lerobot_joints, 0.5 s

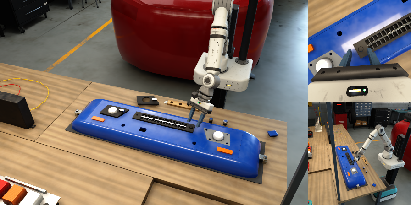R joints -6 30 115 -65 16 -89, 640 4 115, 47 -21 -86, -41 -91 -1, 46. Torso joints 544. Base. Camera 1667 212 1060, -73 -30 -62, -36 93 -2
{"j1.pos": -6.0, "j2.pos": 30.5, "j3.pos": 114.9, "j4.pos": -65.0, "j5.pos": 16.3, "j6.pos": -89.4, "grip.pos": 42, "t1.pos": 544.2, "forward.pos": 0.0, "left.pos": 0.0, "turn_left.pos": 0.0}

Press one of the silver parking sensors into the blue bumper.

{"j1.pos": -17.3, "j2.pos": 24.6, "j3.pos": 128.8, "j4.pos": -89.2, "j5.pos": 19.5, "j6.pos": -56.9, "grip.pos": 42, "t1.pos": 544.2, "forward.pos": 0.0, "left.pos": 0.0, "turn_left.pos": 0.0}
